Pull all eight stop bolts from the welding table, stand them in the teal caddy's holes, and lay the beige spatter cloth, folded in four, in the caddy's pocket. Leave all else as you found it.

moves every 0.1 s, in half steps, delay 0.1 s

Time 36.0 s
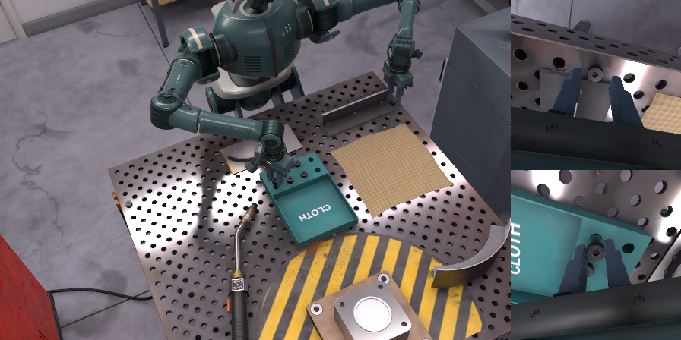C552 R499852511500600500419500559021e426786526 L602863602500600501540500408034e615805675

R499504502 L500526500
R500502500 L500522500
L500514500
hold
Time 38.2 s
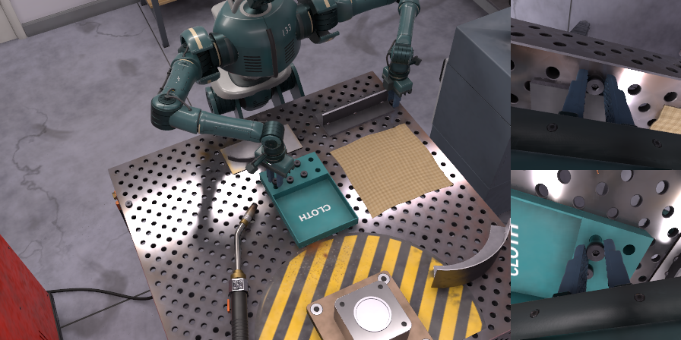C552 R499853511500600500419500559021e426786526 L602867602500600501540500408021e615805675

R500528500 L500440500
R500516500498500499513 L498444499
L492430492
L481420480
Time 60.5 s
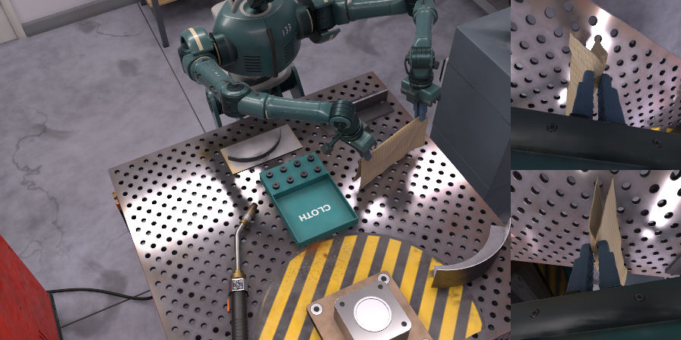C552 R566830514537593508439518577008e475787535 L611832550511599487562483423007e617786631

R491516510 L491516510e501496511
R481534522 L481534522e505504520
R470552533 L474550534
R463562542 L467560545
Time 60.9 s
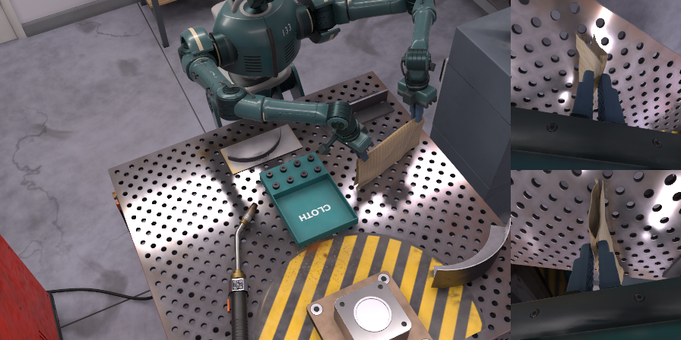C552 R562837518537593507439518577008e469788531 L607839554511599487562483423007e618787635

R459566549 L461566551
R456566552 L458566553
R456568554 L458568554
R456566552 L458566553
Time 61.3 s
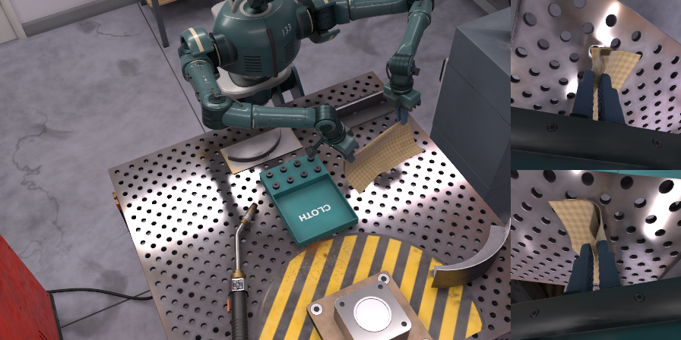C552 R555849527537593507439519577008e461791528 L600851564511598486562482423007e619791640

R457562550 L458562553
R460552545 L462552545
R469542537502500501500 L471542537
R475530528502500501516 L479530529501500502517
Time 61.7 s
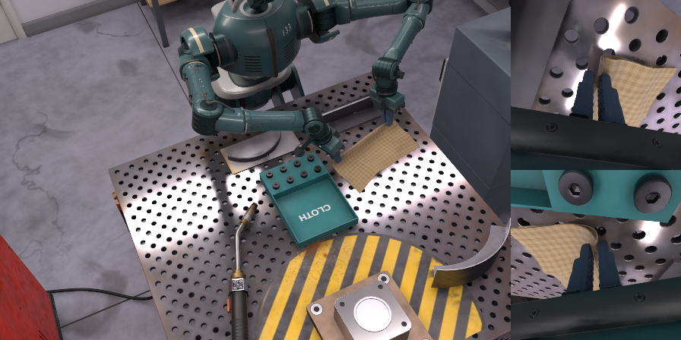C552 R546862538537592508439518577008e453794525 L591864574511598486562482423007e620797647

R487516515 L489516518
hold
hold
R499498502 L501496498
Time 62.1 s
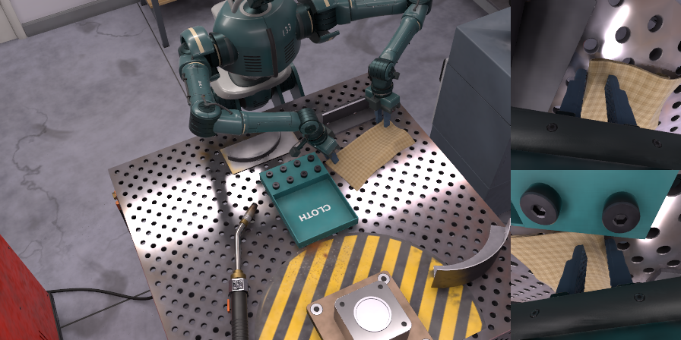C552 R544864540537592508439518577024e452795525 L589866577510599487562483423024e620798648

R499484502 L501484498
R500470500 L501470498500502500500
R499468502500506500500e497474503 L502468492500506500500
R498472508500512500539 L506472485499514504531
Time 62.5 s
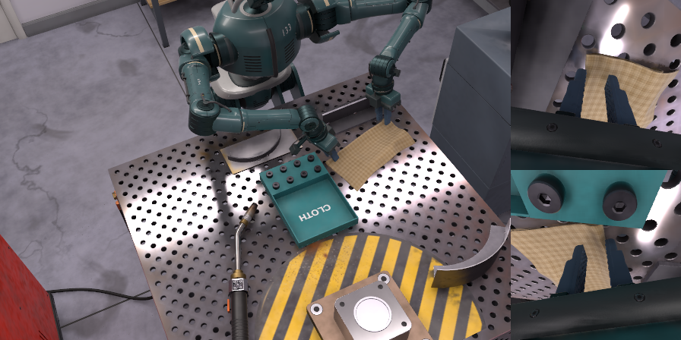C552 R544859540537592508440518578024e451792525 L590861576510599487561483422024e620797648

R498472516502522501500 L512470472498524508500e497486495
R498472522504530501500 L517468463497532510500
R499478525506536502500 L516474457497536510500
R501488525506536502500 L514484456499536510500
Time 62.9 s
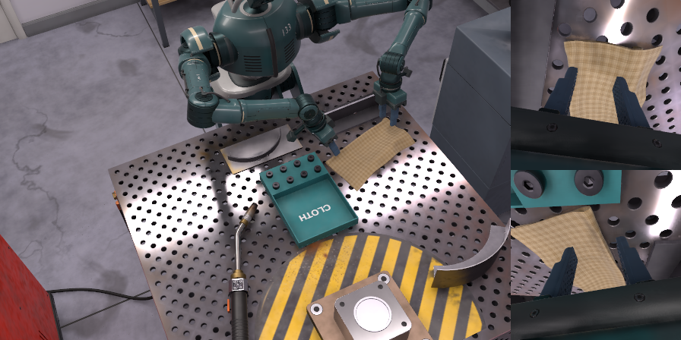C552 R544854544538593503454516587053e452787526 L592855570502599484546485413048e620795648

R506494524504536501500 L510492457501536511500
R508496523504536501500 L508494457501536511500
R510498524504536499500 L504496457501536511500
R514498523504536499500 L501498459502536509500
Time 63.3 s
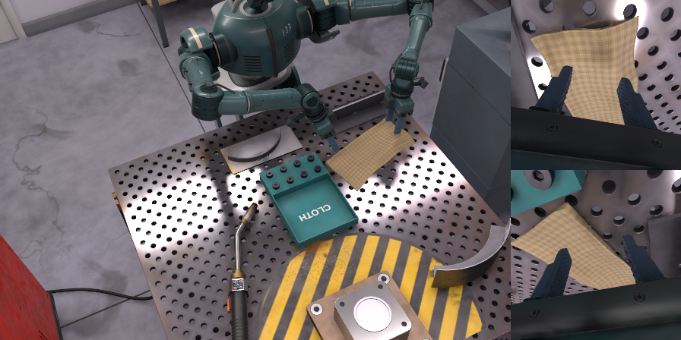C552 R545853550537593495482512598063e457781529 L594853560488599487520490403055e619794639

R517500521504536499500e535482516 L499500460502536509500
R519500520506536500500e536482519 L499500460502536509500
R520500518504536499500e536486519 L496502463504536509500
R522502517505536497500 L491502464506536510500
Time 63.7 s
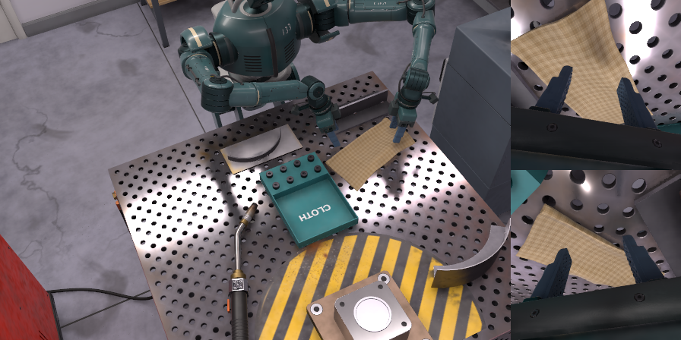C552 R549853554535593489508508599063e464778532 L594853552479598494494493400055e618794629

R525502513505536497500 L489502466506536510500
R526502511505536497500 L490502470506536508500e481500443
R528502512503536497500 L489504472507536506500e478496446
R528504510503536497500 L487504473507536506500
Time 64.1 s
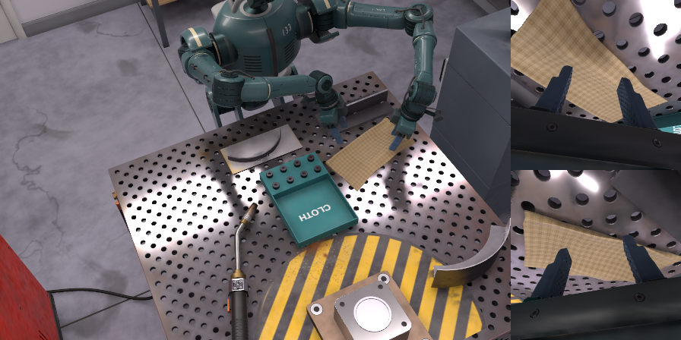C552 R554853557533593483534505594063e472777536 L591854545472596505468496405055e614795616

R530506504503536497500 L484506475507538506500
R530506502503536497500 L484506477507538506500
R531508500503536497500 L485508481507536504500
R532510499502536499500 L484510483505536504500
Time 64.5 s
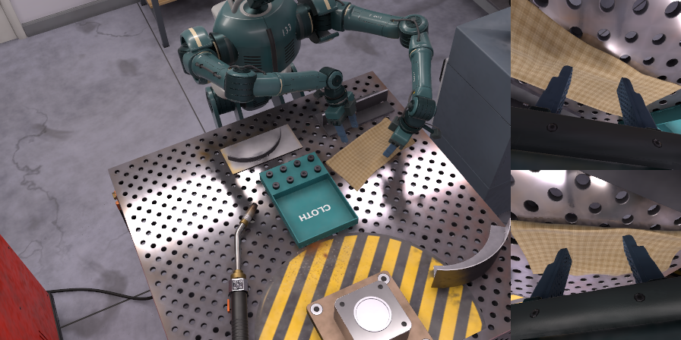C552 R561855558530593477558501582063e480779541 L588855540471594519444499417055e608796605

R532510497501534498500 L483512485505536504500
R530510496501532498500 L485512487504536501500
R522508496501526498500 L486510490502528501500
R516506496500518500500 L491508493500520500500
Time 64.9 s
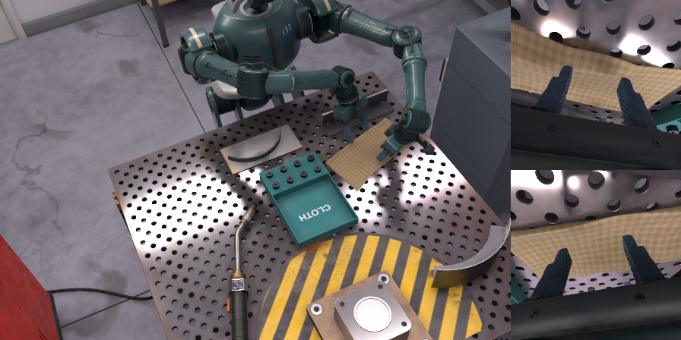C552 R567857557525593472574500567063e487781545 L585857538475593527426500432055e603798598

R509506498500510500500 L497506497
R502508501 L498506499
L500504500501500498500
L500502500
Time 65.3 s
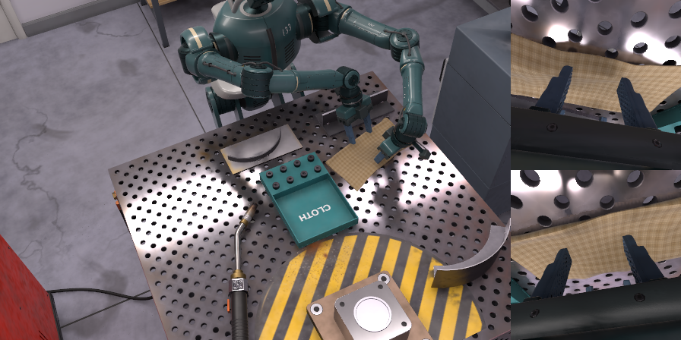C552 R568858557523593471578500562063e489782547 L584859537476593529422500437055e601799596

hold
hold
R500508506500502500500 L498508508500502500500
R498518514 L494518513500504500500
R498526514500502500500 L495526511
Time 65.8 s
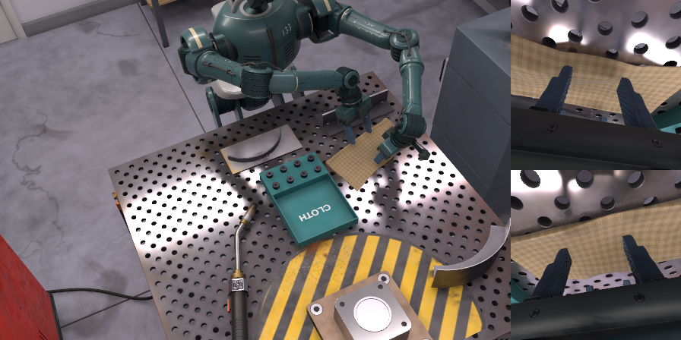C552 R568859557523593471579500562063e490783547 L584860538477593530422500438055e602800596

R498526506 L498528506
R500522500 L499526502
R500518500 L500520500
R500514500 L500512500
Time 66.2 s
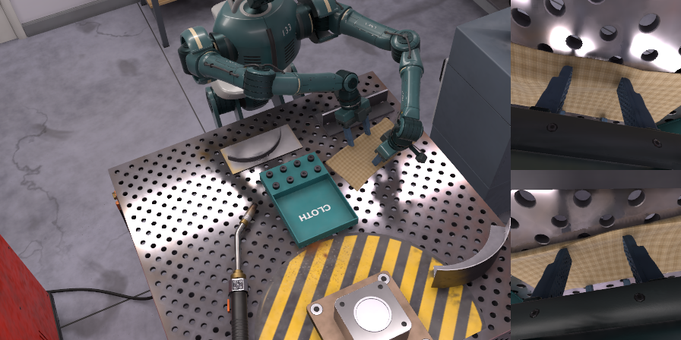C552 R568864559523593471579500561063e491785547 L583865539477593530421501439055e602802596

R500508500500500500490 L500508500500500500490
R500504500501500498490 L500506500500500500490
R500504500500500500490 L500508500500500500490
R501504498500500500490 L501508502500500500490
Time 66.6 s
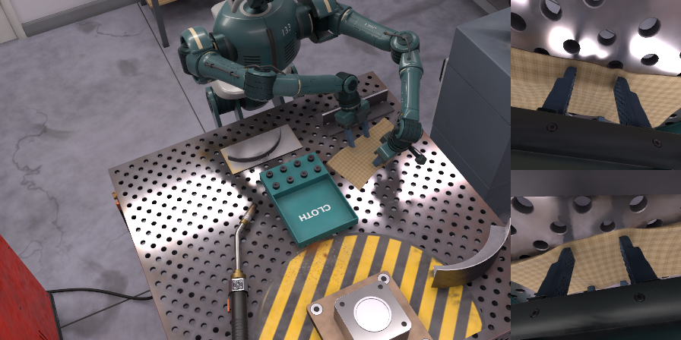C552 R568866559523593471579499561053e491786547 L583866539477593529421500439045e602802596

R500504500500500500490 L501508502502500499490
R500504500500500500490 L501506502502500499490
R501504498499500502490 L502506501502500499490
R501504498499500502490e505496505 L504508501501500498490
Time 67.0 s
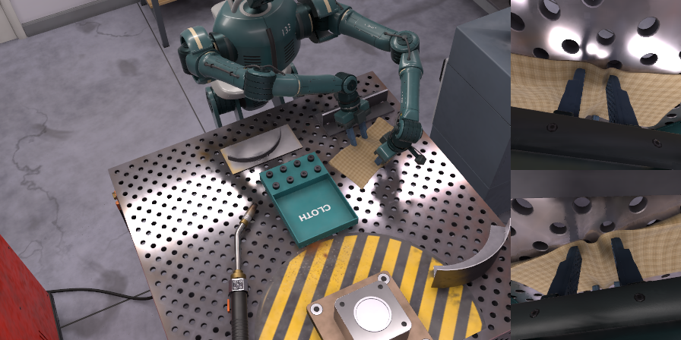C552 R568866559524593471579499561032e491786547 L583866539477593529421500439022e602802596

R501504498499500502490 L501508502501500498490
R498504499500500500490 L501508502500500500492
R498504499500500500490 L501506502502500501494
R498496499499500502493 L501498502
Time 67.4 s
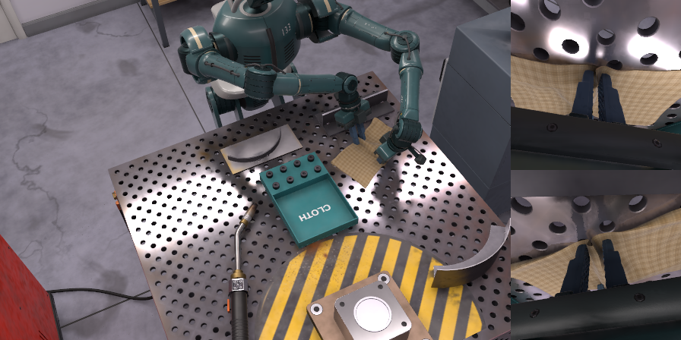C552 R568866559524592471579499561012e491785548 L583866539477593529421499439005e602802596

R501486498499500502494 L502488501
R500474500 L502476501
R500468500 L500468500
R500476500 L500476500
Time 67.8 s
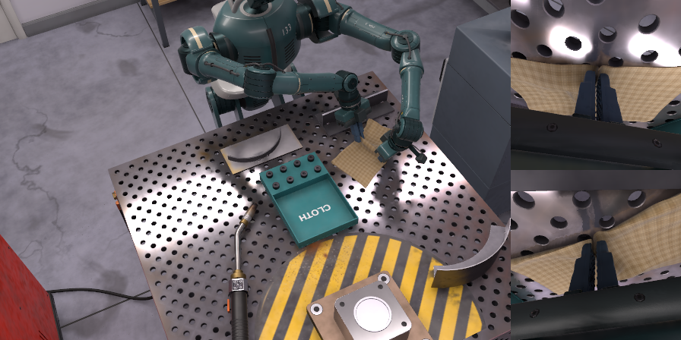C552 R568862559523593470579500561005e491783548 L583863539477593530421500439004e602800597

hold
hold
hold
R498482499500496500500 L502480501500496500500
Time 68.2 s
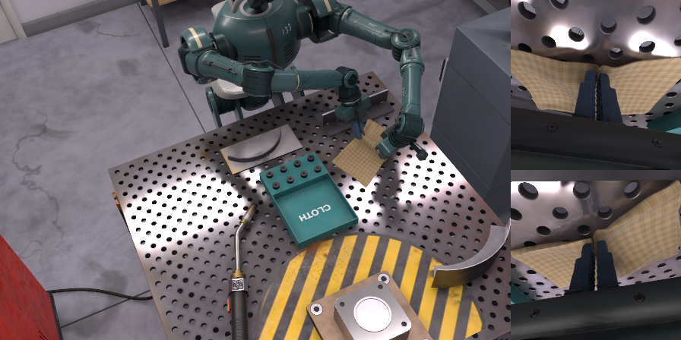C552 R568860559523593470579500561005e490782548 L583861539477593530421500439004e602800597

R496460499500494500500 L502458501500494500500e502472507
R496434499500492500500 L503434503500490500500
R494420498502488501500 L503420503500488500500
R493412494502486501500 L504412501500486500500
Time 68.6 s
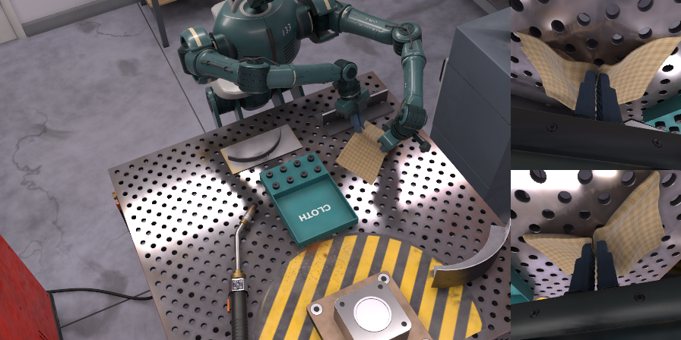C552 R567850558525593472576500565005e488778547 L584851540476593528424500435004e603795598

R491414489499486502500 L503412497500486500500
R485424473497482503500 L499422483498480501500
R476438454495476503500 L490436468495476503500
R465460432493470504500 L483456451493470504500
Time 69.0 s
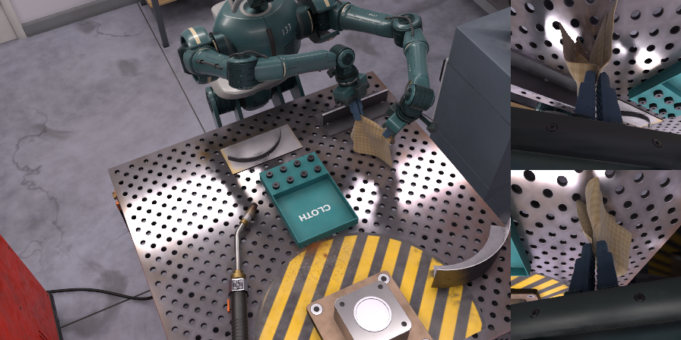C552 R564832554527593474567501574005e481771545 L584833538472593524434499425004e602788599

R459478418488468505500 L476474439488468505500
R456488406488466507500 L473484432486466504500
R456490404488466507500 L472488432486466504500
R457490403488466507500 L468490431488466507500
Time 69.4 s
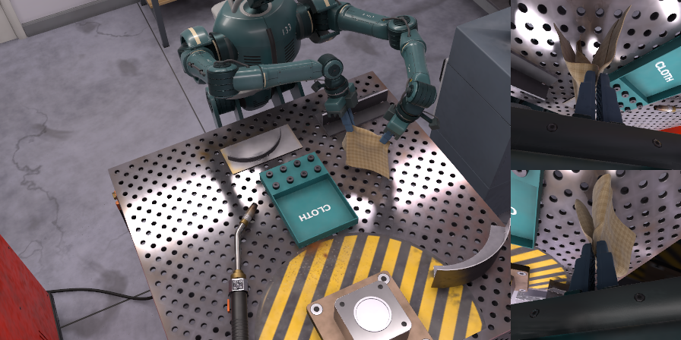C552 R556828537530592474547510588005e468771537 L579828525465593509453490412004e598786595

R457490403488466507500 L468492431488466507500
R457490401488466507500 L468492429486466506500
R459492401488466505500 L468492431486466504500
R461494404486466504500 L467494432486466504500
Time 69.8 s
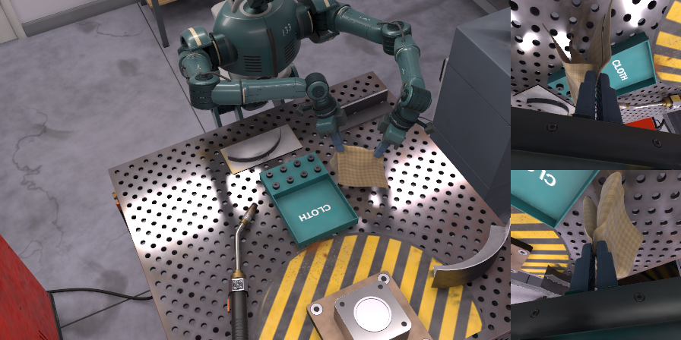C552 R547825516533590473523520595005e455774531 L572826510461591491476480405004e593787590

R461496404484466504500 L465496434484468504500e481494486
R464500407483468501500 L467498434481470501500
R467502412482470499500 L468500437480470498500
R467506412480472496500 L467504439480470496500
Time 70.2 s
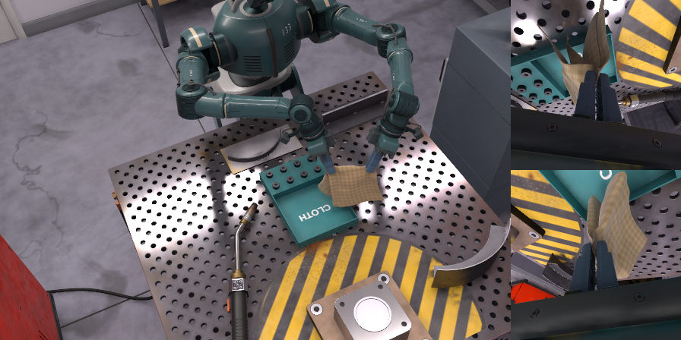C552 R538825493539587471498532595005e443781527 L564826494465588469502467405004e588786586

R467506412478472496500 L466504438478472496500
R469508412478472496500 L464504438478472496500
R471506413480472496500 L464506438480472496500
R471506413480470496500 L464508438480472498500
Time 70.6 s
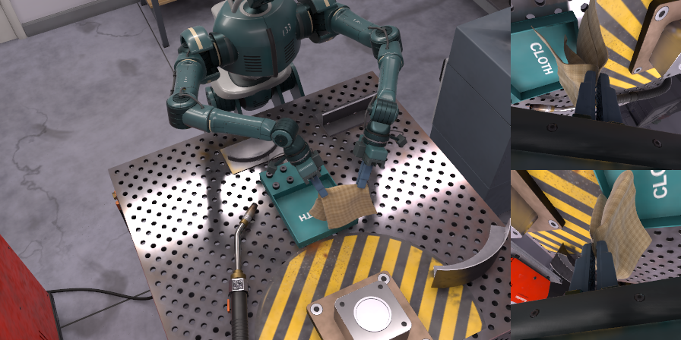C552 R532826477547582468482545588005e438786525 L557827483474584452518455412003e584786583

R470506417480472498500 L465508440480472498500
R475504433484478498500 L472506453482478497500
R485502452488484499500 L481502465488484497500
R494500476 L490502483494492498500
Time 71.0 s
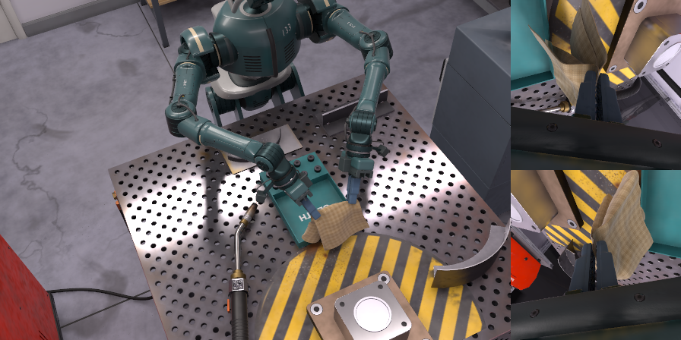C552 R526827461555577467469555577005e436792524 L550828471485577438531444423003e576786579

hold
L502500501
R499500502
hold
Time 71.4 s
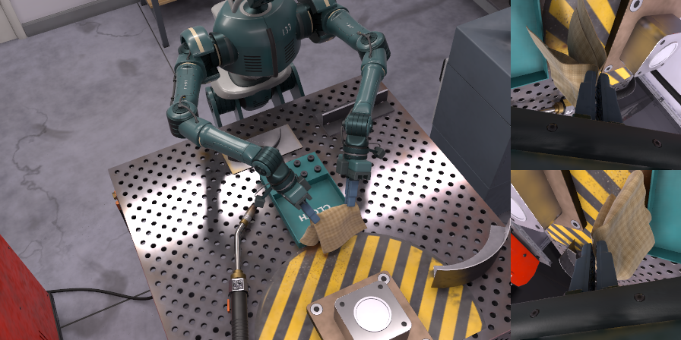C552 R526827459555576467467557575005e437793524 L550828470487576437533443425003e574786578

hold
R496510505502498501500 L498510506502500501500
R494526513506498502500 L494528513505500504500
R485536531511500505500e479504500 L487538532511500505500
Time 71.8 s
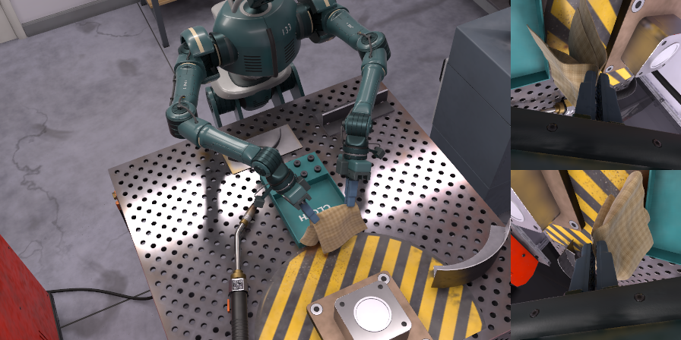C552 R525829460555577468466556576005e437793524 L549830471487577437533444424003e574786578

R477538552515500506500e464498502 L476538554515500506500
R470530568517500507500 L470530568517500507500
R466524576517500507500 L469526574519500507500
R467524574517500507500 L469526574517500507500e526476524
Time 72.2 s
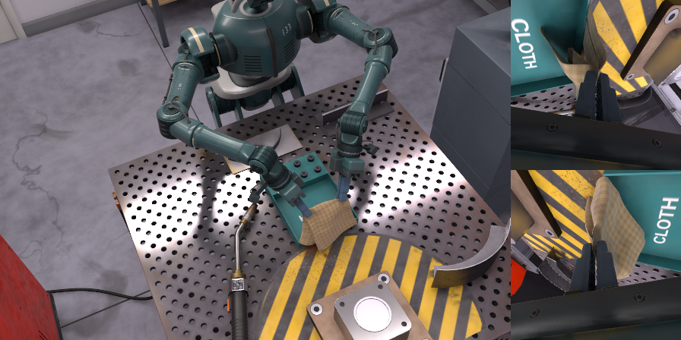C552 R520836471552582476464546581005e430794524 L544837482483582445536453419003e580785581

R467532574517500507500 L469532572517500507500
R470540568515500506500 L471542567515500506500
R475548559513500506500 L475548559513500506500
R477556552511500505500 L477554552511500505500
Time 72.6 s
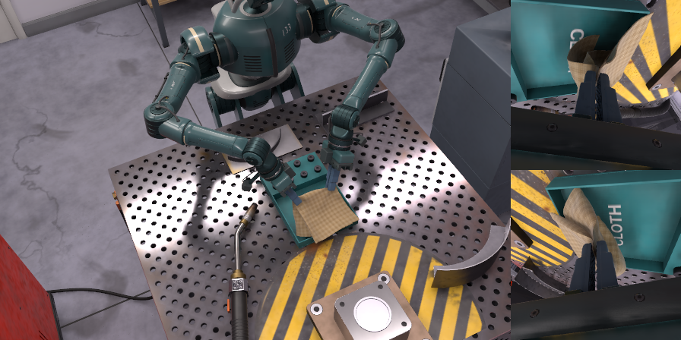C552 R514843486548586485462536585005e420794526 L538844496479586454538464415003e585782585

R479558544509500505500 L479558546509500505500
R483556537507500504500e487512503 L483558537508500502500
R488554528507500504500 L488554528508500502500
R492550521508500502500 L492550521507500504500
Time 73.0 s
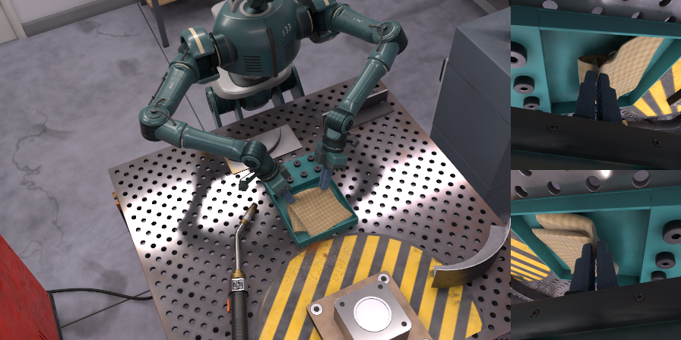C552 R510855495545589490462530587005e416798526 L534856505477588459539470413003e587784586

R494544515508500502518 L494544515507500504518
R495528509 L497530510
R497512503
hold
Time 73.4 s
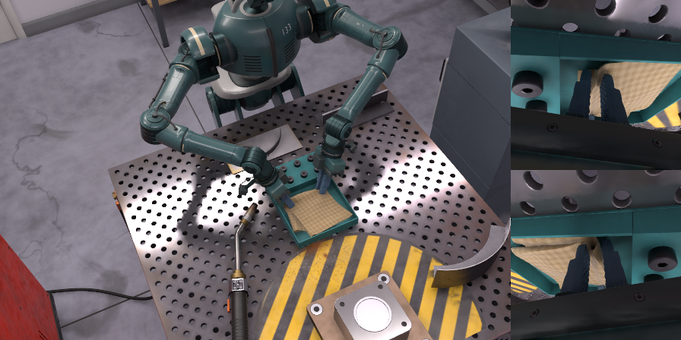C552 R509863497544590493461526589022e415801526 L533864508475589463539474412017e588788585

R500500500 L500500500
R500490500 L500490500
R500476500 L500476500
R504464495 L502464494
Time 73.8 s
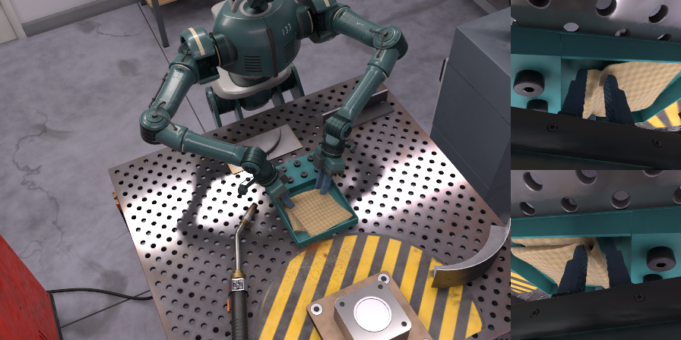C552 R509862497544590493461526589023e415801526 L533863508475590463539474412021e588788585

R508462488 L504462487
R509472482 L507472481
R507492481 L507492481
R502512492 L502512492
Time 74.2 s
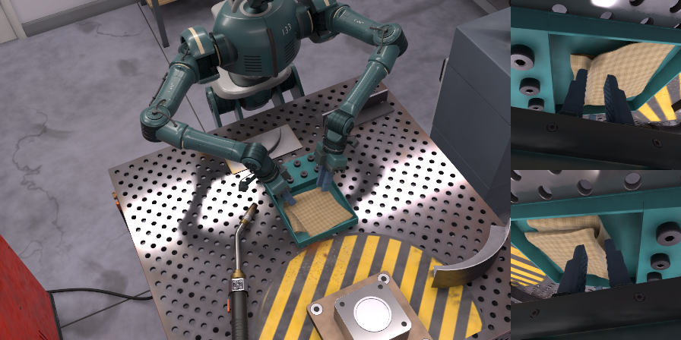C552 R510855494544590493461526589023e417799526 L534856505475590463539474412021e587786585

R498526508 L496526507
R493528517 L494530515
R493524517 L493524517e500500500
R494510513 L496508513e499492502
